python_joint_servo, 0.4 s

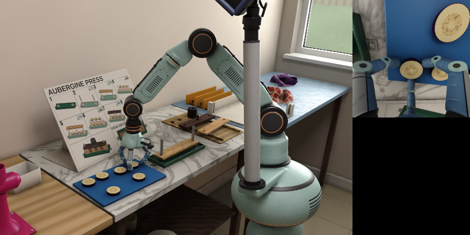R joints -39 33 102 -8 38 -21, 374 318 8, 0 1 -100, 40 91 1, 50, tips 0 -34 136, 29 17 137, -29 16 137. Torso joints 274. Base. Camera -595 1218 721, 60 -72 -36, -75 -65 5
arm.servo_j([-0.678, 0.583, 1.787, -0.137, 0.662, -0.374])
arm.gripper.move(0.050)
arm.move_thumb(0.000, -0.034, 0.136)
arm.move_index(0.029, 0.017, 0.137)
arm.move_middle(-0.029, 0.016, 0.137)
torso.move(0.274)
base.move(0.000, 0.000, 0.000)

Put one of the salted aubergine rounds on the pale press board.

arm.servo_j([-0.677, 0.590, 1.787, -0.138, 0.654, -0.373])
arm.gripper.move(0.031)
arm.move_thumb(0.000, -0.031, 0.135)
arm.move_index(0.024, 0.014, 0.133)
arm.move_middle(-0.024, 0.014, 0.133)
